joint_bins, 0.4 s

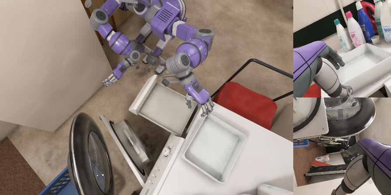R joints 150 -13 -117 96 -148 100 -102, 614 116 708, 66 -52 -55, 75 50 43, 96, tips 15 -12 123, 21 106 124, 4 106 125, -13 107 122. L joints 28 117 40 73 52 -97 77, 513 652 997, 18 36 -91, 4 -93 -36, 51, tips 15 -14 124, 21 -80 125, 4 -80 125, -12 -81 122. Torso joints 104. Camera 780 627 1691, -22 -23 -95, -67 74 -2

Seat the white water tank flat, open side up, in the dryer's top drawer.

135 126 125 130 135 126 133 255 128 128 128 128 128 128 128 128 128 128 128 128 132 126 129 130 127 127 128 137 128 128 128 128 128 128 128 128 128 128 128 128 122
